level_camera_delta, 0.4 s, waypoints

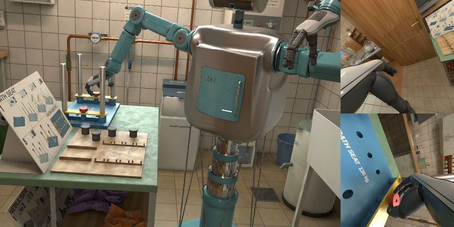R -370 529 1778, 1 87 50, -100 0 1, 36, tips 15 21 124, 21 71 126, 4 72 125. L 360 136 884, 0 100 0, 81 1 58, 96, tips 15 12 123, 21 -106 124, 4 -106 125. Base. Camera 610, 2 33 94, 100 -8 0

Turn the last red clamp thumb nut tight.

R499500501494518501496t500502500i500497500m500496501 L500500500
